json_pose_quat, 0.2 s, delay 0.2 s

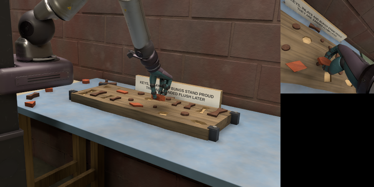R 515 -142 99, 0 1 -100, 100 3 0, 22, tips 14 27 124, 23 64 126, 6 65 125, -10 43 56, -22 42 50. Base. Camera -400 -976 444, 67 69 -27, 72 -69 3
{"arm": {"position": [0.515, -0.142, 0.099], "rotation": [0.004, -0.696, -0.718, -0.001], "gripper": 0.022, "thumb": [0.014, 0.027, 0.124], "index": [0.023, 0.064, 0.126], "middle": [0.006, 0.065, 0.125], "ring": [-0.010, 0.043, 0.056], "little": [-0.022, 0.042, 0.050]}, "base": [0.000, 0.000, 0.000]}

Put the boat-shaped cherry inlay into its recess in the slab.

{"arm": {"position": [0.514, -0.260, 0.099], "rotation": [0.001, -0.686, -0.728, 0.000], "gripper": 0.007, "thumb": [0.018, 0.059, 0.112], "index": [0.021, 0.046, 0.120], "middle": [0.005, 0.050, 0.119], "little": [-0.021, 0.041, 0.051]}}
